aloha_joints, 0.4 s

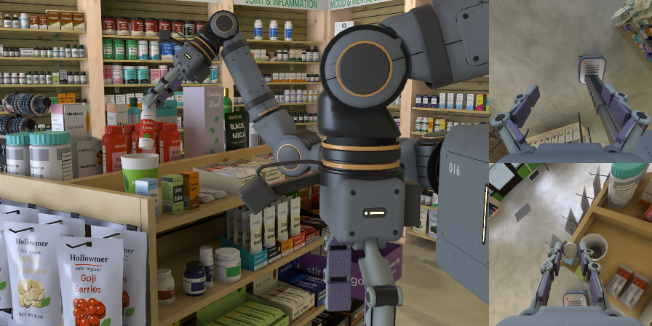R joints 82 38 69 42 -111 9, 626 -449 455, 70 17 -70, -12 -93 -35, 29. L joints 3 141 115 139 -74 16, 403 336 284, 0 0 -100, 0 -100 0, 106. Torso joints 916. Camera 539 775 506, -9 -98 -15, -100 9 0
[0.045, 2.459, 1.999, 2.424, -1.285, 0.277, 1.00, 1.428, 0.658, 1.196, 0.724, -1.936, 0.157, 0.27, 0.916]

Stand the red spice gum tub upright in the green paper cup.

[0.046, 2.460, 1.999, 2.426, -1.286, 0.276, 1.00, 1.556, 0.511, 1.029, 0.252, -1.903, -0.156, 0.20, 0.916]
